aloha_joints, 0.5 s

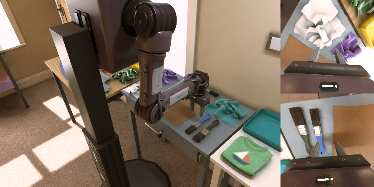R joints -14 2 -9 97 1 -84 8, 371 -178 862, 0 0 -100, 1 100 0, 50. L joints -22 3 3 111 -19 -75 -32, 383 228 912, 23 -1 -97, 75 64 17, 50. Torso joints 927. Base. Camera -316 -679 1613, 45 67 -59, 78 -62 -10
[-0.380, 0.053, 0.055, 1.935, -0.339, -1.313, -0.567, 0.45, -0.238, 0.034, -0.153, 1.700, 0.023, -1.461, 0.138, 0.46, 0.927, 0.000, 0.000, 0.000]

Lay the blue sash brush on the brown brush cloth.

[-0.391, 0.153, -0.005, 1.930, -0.463, -1.279, -0.697, 0.45, -0.296, 0.028, -0.091, 1.740, -0.002, -1.445, 0.102, 0.46, 0.927, 0.000, 0.000, 0.000]
